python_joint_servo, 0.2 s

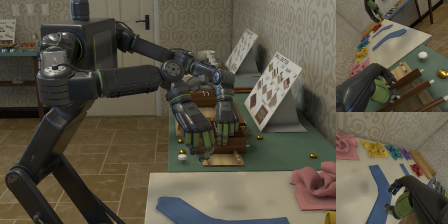R joints 74 64 -75 100 -133 83 -103, 537 -399 155, 0 0 -100, 77 -64 0, 32, tips 15 24 124, 24 70 125, 6 70 125, -10 40 67, -21 39 59. L joints 66 17 -75 69 84 -56 -31, 544 -22 50, 0 0 -100, -26 96 1, 14, tips 15 -33 124, 23 -62 125, 7 -61 125, -10 -40 66, -22 -39 60. Torso joints 436. Base. Camera 737 -1396 588, -26 92 -30, 96 27 -2
right.servo_j([1.299, 1.111, -1.315, 1.744, -2.318, 1.441, -1.798])
right.gripper.move(0.032)
right.move_thumb(0.015, 0.024, 0.124)
right.move_index(0.024, 0.070, 0.125)
right.move_middle(0.006, 0.070, 0.125)
right.move_ring(-0.010, 0.040, 0.067)
right.move_little(-0.021, 0.039, 0.059)
left.servo_j([1.152, 0.295, -1.306, 1.205, 1.467, -0.978, -0.545])
left.gripper.move(0.014)
left.move_thumb(0.015, -0.033, 0.124)
left.move_index(0.023, -0.062, 0.125)
left.move_middle(0.007, -0.061, 0.125)
left.move_ring(-0.010, -0.040, 0.066)
left.move_little(-0.022, -0.039, 0.060)
torso.move(0.436)
base.move(0.000, 0.000, 0.000)

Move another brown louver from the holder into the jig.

left.servo_j([1.148, 0.293, -1.306, 1.201, 1.465, -0.974, -0.549])
left.move_little(-0.021, -0.039, 0.060)
